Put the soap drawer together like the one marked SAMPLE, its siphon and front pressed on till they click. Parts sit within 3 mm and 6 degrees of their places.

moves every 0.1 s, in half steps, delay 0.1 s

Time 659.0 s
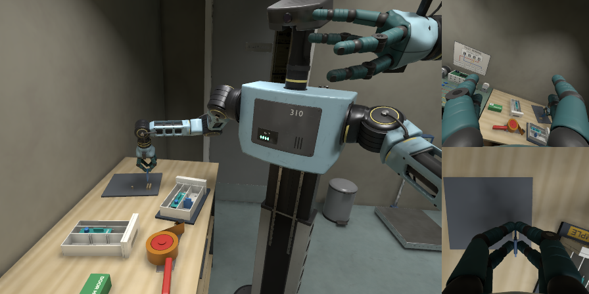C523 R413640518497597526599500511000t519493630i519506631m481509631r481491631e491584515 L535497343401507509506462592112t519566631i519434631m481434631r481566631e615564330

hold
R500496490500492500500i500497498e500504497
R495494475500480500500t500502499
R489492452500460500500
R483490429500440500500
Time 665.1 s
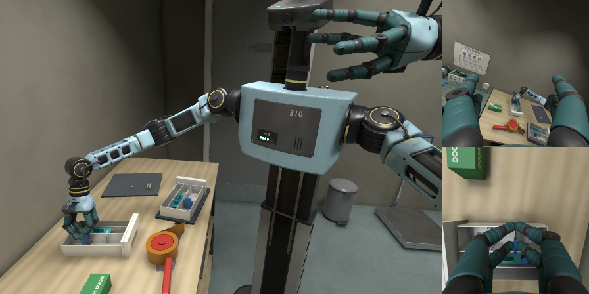C523 R387649409501597475400500496000t519494630i519507630m481509631r481491631e443580472 L535497343401507509506462592112t519566631i519434631m481434631r481566631e615564330

R503530500
R504526502
R503518503
hold
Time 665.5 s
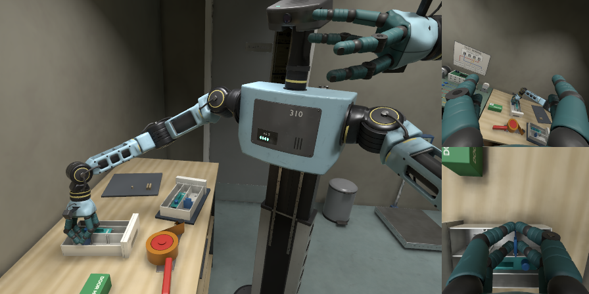C523 R387653409501597475400500496000t519494630i519507630m481509631r481491631e444581471 L535497343401507509506462592112t519566631i519434631m481434631r481566631e615564330

hold
R503500500
hold
hold
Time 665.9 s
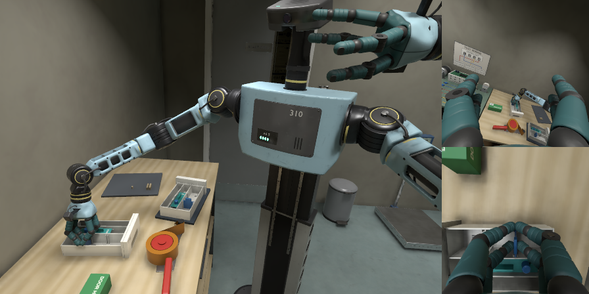C523 R387654409501597475400500496000t519494630i519507630m481509631r481491631e444582470 L535497343401507509506462592112t519566631i519434631m481434631r481566631e615564330

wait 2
R501496502t500498500i500500499m500498499r500502499
R501492502t500486502i500513502m500510501r500490501
R501484502t500473502i500527502m500524501r500476501
R504472502t500471500i500530501m500527500r500473500
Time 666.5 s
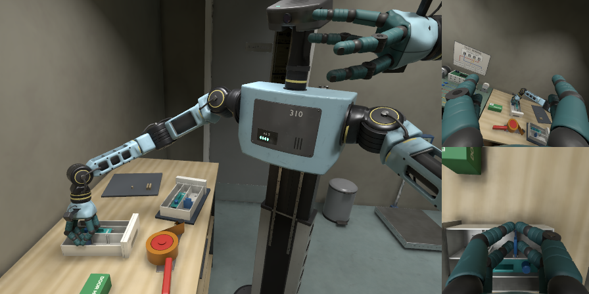C523 R387654409501597475400500496009t519486631i519512631m481513631r481487631e444581471 L535497343401507509506462592112t519566631i519434631m481434631r481566631e615564330

R508462504t500480499
R512456505
R518452509t500498500
R522452511r500498500
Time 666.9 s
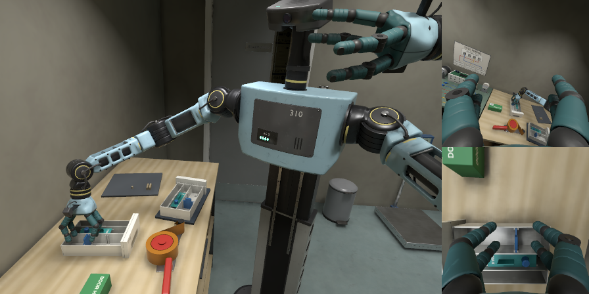C523 R388649410501597475400500496059t519462631i519537632m481537631r481464631e443579474 L535497343401507509506462592112t519566631i519434631m481434631r481566631e615564330

R526450510
R527450511e501480536
R529450513
R529452513
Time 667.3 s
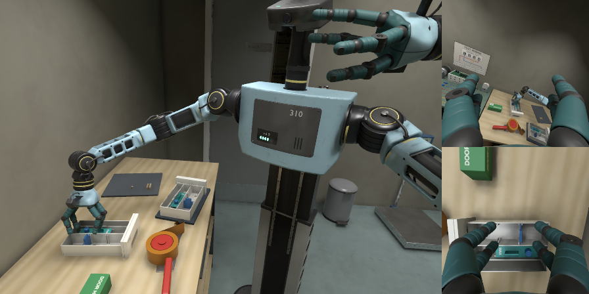C523 R391641411501597475400499496060t519462631i519538631m481538631r481462631e443575481 L535497343401507509506462592112t519566631i519434631m481434631r481566631e615564330

R529452513
R529454513
R529456513
R527462511
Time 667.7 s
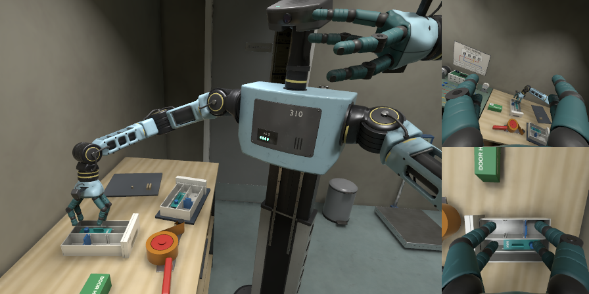C523 R395634413500597475400499496060t519462631i519538631m481538631r481462631e443570486 L535497343401507509506462592112t519566631i519434631m481434631r481566631e615564330

R523474509
R518484506
hold
hold
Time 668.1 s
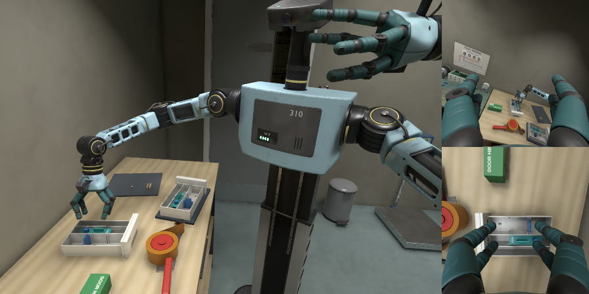C523 R398631414501597475400500496060t519462631i519538631m481538631r481462631e443566489 L535497343401507509506462592112t519566631i519434631m481434631r481566631e615564330

R504498502
hold
hold
hold
